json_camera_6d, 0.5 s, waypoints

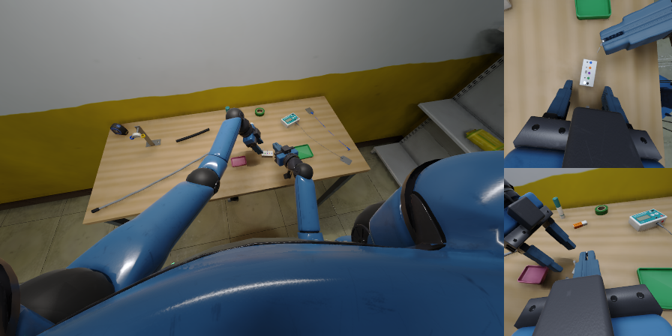R 116 -106 820, -37 -56 74, 92 -34 20, 3. L 40 -108 857, 50 45 74, -4 87 -50, 54. Camera 765, 0 -50 -87
{"right": {"position": [0.116, -0.106, 0.820], "rotation": [-0.143, -0.758, -0.636, 0.918, -0.342, 0.202], "gripper": 0.003}, "left": {"position": [0.040, -0.108, 0.857], "rotation": [0.867, -0.218, -0.448, -0.040, 0.866, -0.498], "gripper": 0.054}}

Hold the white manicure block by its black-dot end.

{"right": {"position": [0.118, -0.106, 0.822], "rotation": [-0.141, -0.755, -0.641, 0.919, -0.340, 0.199], "gripper": 0.000}, "left": {"position": [0.045, -0.097, 0.877], "rotation": [0.869, -0.234, -0.437, -0.017, 0.867, -0.498], "gripper": 0.054}}
